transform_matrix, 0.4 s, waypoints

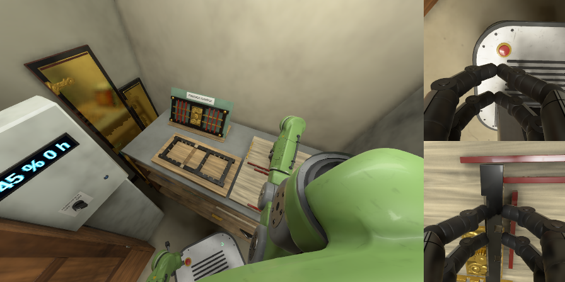R 339 -516 844, -9 -8 -99, 74 66 -13, 11, tips 18 -12 146, 18 14 145, -18 14 146, -18 -14 146. L 158 157 492, 0 0 -100, 0 -100 0, 0, tips 18 9 146, 18 -4 146, -18 -6 146, -18 7 146. Base. Head -22 50. Camera 102 -30 1503, 59 -24 -77, -38 -92 0
right matrix: -0.666 0.740 -0.094 0.339 0.746 0.661 -0.083 -0.516 0.001 -0.125 -0.992 0.844; gripper: 0.011; thumb: 0.018 -0.012 0.146; index: 0.018 0.014 0.145; middle: -0.018 0.014 0.146; ring: -0.018 -0.014 0.146
left matrix: 1.000 0.000 -0.001 0.158 0.000 -1.000 0.001 0.157 -0.001 -0.001 -1.000 0.492; gripper: 0.000; thumb: 0.018 0.009 0.146; index: 0.018 -0.004 0.146; middle: -0.018 -0.006 0.146; ring: -0.018 0.007 0.146
base: 0.000 0.000 0.000
head: -0.391 0.879

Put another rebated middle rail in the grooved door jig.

right matrix: -0.666 0.743 -0.065 0.409 0.745 0.666 -0.036 -0.384 0.017 -0.073 -0.997 0.843; gripper: 0.000; thumb: 0.018 0.013 0.131; index: 0.018 -0.022 0.123; middle: -0.018 -0.023 0.123; ring: -0.018 0.024 0.122
left matrix: 1.000 0.000 -0.002 0.158 0.000 -1.000 0.000 0.157 -0.002 0.000 -1.000 0.492; thumb: 0.018 0.006 0.145; index: 0.018 -0.001 0.145; middle: -0.018 -0.003 0.144; ring: -0.018 0.003 0.144
